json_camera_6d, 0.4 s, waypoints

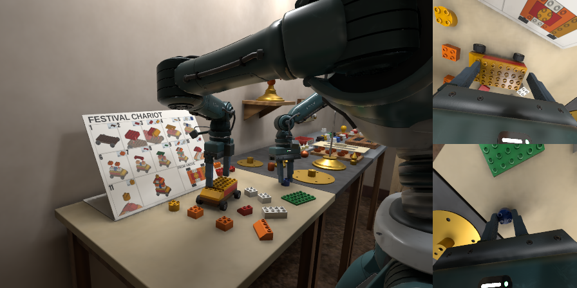R 257 130 969, 4 100 4, -92 5 -38, 30. L 6 106 828, -3 98 21, 48 -17 86, 101. Base. Camera 346, 3 -98 -21
{"right": {"position": [0.257, 0.130, 0.969], "rotation": [0.379, 0.024, -0.925, -0.925, 0.052, -0.377], "gripper": 0.030}, "left": {"position": [0.006, 0.106, 0.828], "rotation": [-0.877, -0.132, 0.462, 0.479, -0.170, 0.861], "gripper": 0.101}, "base": [0.000, 0.000, 0.000]}

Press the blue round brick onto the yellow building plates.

{"right": {"position": [0.201, 0.079, 0.924], "rotation": [0.198, 0.032, -0.980, -0.980, 0.017, -0.197], "gripper": 0.000}, "left": {"position": [-0.022, 0.040, 0.767], "rotation": [-0.877, -0.133, 0.462, 0.479, -0.171, 0.861], "gripper": 0.088}, "base": [0.000, 0.000, 0.000]}
